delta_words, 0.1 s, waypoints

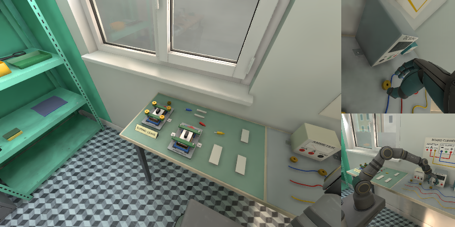R 723 538 177, 0 100 1, 99 1 -15, 38, tips 13 14 104, 18 64 105, 3 65 105. Base. Head 26 45. Camera 592, 0 71 70, 100 0 0

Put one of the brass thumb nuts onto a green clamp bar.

R left 1 down 27 ccw 1 close 1t500500500i500500500m500499500 E499500
